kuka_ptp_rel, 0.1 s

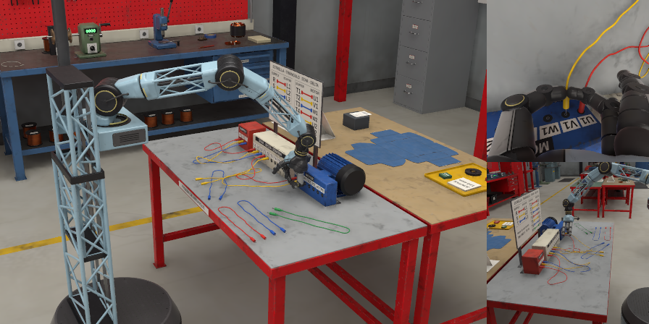R joints 31 74 16 66 2 52 -116, 816 -217 47, -4 34 -94, 0 94 34, 0, tips 0 -14 157, 30 97 176, 0 7 160, -30 95 176. Torso joints 672. Camera -655 -2411 1222, 45 81 -38, 87 -49 0

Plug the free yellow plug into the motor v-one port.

PTP_REL {A1 -0.16, A2 0.26, A3 -0.01, A4 -0.50, A5 -0.01, A6 0.20, A7 0.10}
